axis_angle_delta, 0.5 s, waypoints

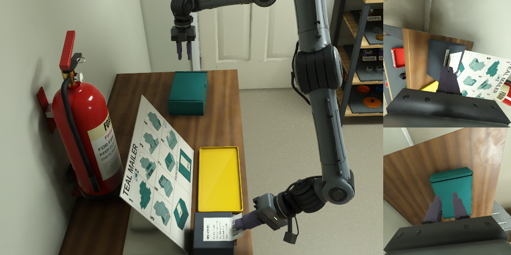R 444 -120 158, -1 17 -98, -100 -6 0, 28. L 145 640 95, 80 11 -59, 58 8 81, 0. Base. Camera 99 1301 1025, 18 -74 -65, -98 -18 -7

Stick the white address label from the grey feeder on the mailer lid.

right position: 0.0 0.0 0.0
left position: -0.8 -1.2 5.5; rotation: -0.39 0.64 0.66 0.1; gripper: 0.0
base: 0.0 0.0 0.0
